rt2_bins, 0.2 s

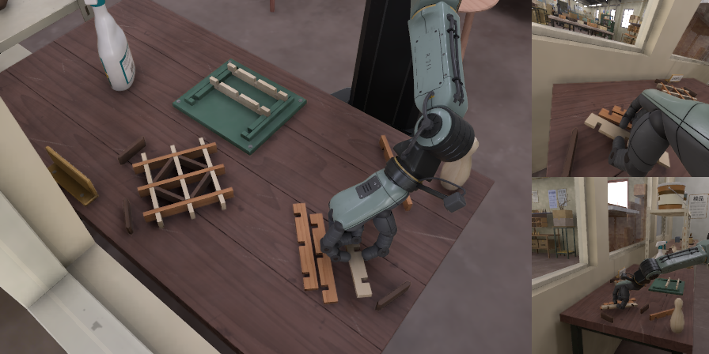R 760 220 27, 29 18 -94, 59 -80 3, 8, tips 23 36 129, 24 74 131, 8 53 81, -14 50 72. Base. Camera 1151 296 777, -50 -33 -80, -52 85 -2

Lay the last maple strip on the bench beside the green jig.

0 128 128 135 128 128 128 243 128 128 128 128 128 128 128 128 128 128 128 128 128 128 128
